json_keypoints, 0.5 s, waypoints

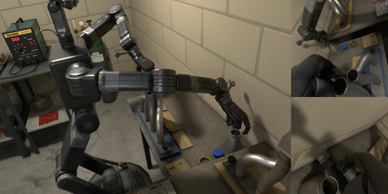R 634 -406 143, 0 0 -100, 40 -92 0, 65, tips 15 7 124, 24 87 125, 6 87 125, -10 40 66, -22 39 59. L 322 -56 320, 1 1 -100, -50 87 1, 31, tips 15 -15 124, 14 -79 126, 7 -44 73, -10 -41 64, -22 -40 57. Base. Camera 69 -1062 876, 19 82 -53, 94 -31 -13
{"right": {"points": [633.5, -406.2, 262.9, 616.6, -366.5, 143.0, 650.5, -444.9, 142.7], "thumb": [15.2, 6.8, 124.1], "index": [23.5, 87.3, 125.4], "middle": [6.0, 87.2, 125.1], "ring": [-9.8, 40.2, 65.9], "little": [-21.5, 39.5, 59.3]}, "left": {"points": [321.0, -58.1, 439.9, 309.1, -34.2, 320.1, 334.6, -78.5, 319.6], "thumb": [14.6, -15.1, 124.1], "index": [14.4, -78.8, 125.6], "middle": [6.6, -43.7, 73.1], "ring": [-9.8, -40.8, 63.6], "little": [-22.1, -40.1, 57.2]}, "base": [0.0, 0.0, 0.000]}

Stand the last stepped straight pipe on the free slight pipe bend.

{"right": {"points": [633.3, -406.4, 262.9, 616.4, -366.6, 143.0, 650.5, -445.4, 142.8], "thumb": [15.1, 6.7, 124.1], "index": [23.6, 87.1, 125.5], "middle": [6.0, 87.5, 125.0], "ring": [-9.7, 40.4, 66.3], "little": [-21.4, 39.1, 59.4]}, "left": {"points": [325.9, -43.5, 478.5, 313.1, -18.2, 358.8, 340.3, -65.3, 358.3], "thumb": [14.6, -11.1, 124.1], "index": [14.4, -81.8, 125.6], "middle": [6.6, -43.8, 74.2], "ring": [-9.8, -40.8, 65.6], "little": [-21.7, -39.8, 58.1]}}
